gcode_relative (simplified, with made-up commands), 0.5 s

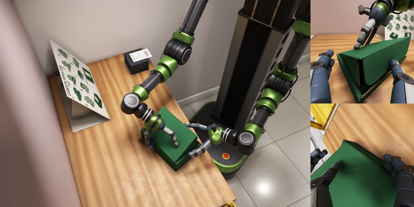R 642 -20 98, 7 50 -86, 44 -79 -42, 101, tips 0 -60 146, 12 58 147, -12 59 146. L 559 60 118, 68 -68 -28, -71 -71 0, 126, tips 0 76 145, 12 -74 146, -12 -74 146. Base. Camera 1113 364 1158, -46 -41 -79, -66 75 -1

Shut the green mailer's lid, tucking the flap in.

T1 G91 G1 X-0.2 Y-0.2 Z-8.3 A0.0 B0.0 C0.0 S98.0
T1 M100 (middle) 0.0 -1.0 0.7
T2 G91 G1 X3.1 Y-1.0 Z-16.8 A1.8 B1.9 C-1.3 S117.3
T2 M100 (thumb) 0.0 -1.4 0.1
